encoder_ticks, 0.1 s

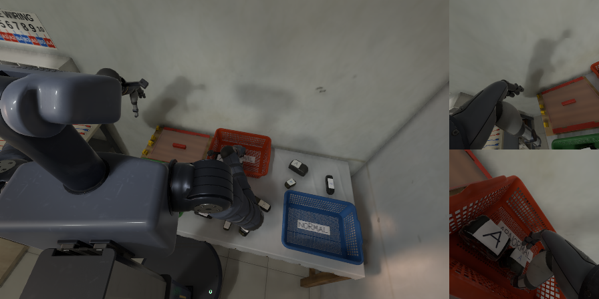R joints 3 25 -16 91 -7 -62 32, 497 -346 812, -6 -25 -97, 97 -23 0, 70, tips 15 4 124, 24 88 125, 6 88 126, -9 41 62, -22 40 55. L joints 66 30 -58 113 41 -102 63, 542 93 1167, 0 0 -100, -100 0 0, 96, tips 15 12 123, 21 -106 124, 4 -106 125, -13 -107 122, -28 -104 102. Torso joints 840. Base. Camera -150 -250 1780, 60 -2 -80, -1 -100 2
2078,2328,1870,3085,1965,1346,2407,70,15,4,124,24,88,125,6,88,126,-9,41,62,-22,40,55,2804,2388,1392,3337,2519,890,2761,96,15,12,123,21,-106,124,4,-106,125,-13,-107,122,-28,-104,102,840,0,0,2048

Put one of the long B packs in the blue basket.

2059,2352,1904,3182,2005,1269,2394,69,15,4,124,24,88,125,6,89,126,-9,40,65,-22,40,57,2804,2388,1392,3338,2519,890,2761,96,15,12,123,21,-106,124,4,-106,125,-13,-107,122,-28,-104,102,839,0,0,2048
